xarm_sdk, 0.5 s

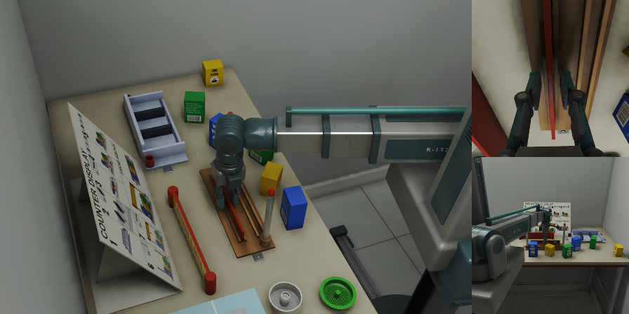R 182 608 891, 0 0 -100, 20 -98 0, 24. Base. Camera -703 764 1963, 69 -13 -71, -15 -99 4
arm.set_servo_cartesian([182.0, 607.7, 891.4, 179.9, 0.2, 11.5])
arm.set_gripper_position(210)
base.move(0.0, 0.0, 0.0)

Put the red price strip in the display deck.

arm.set_servo_cartesian([182.1, 607.7, 891.3, 179.9, 0.2, 11.4])
arm.set_gripper_position(0)
base.move(-0.1, 0.0, 0.0)
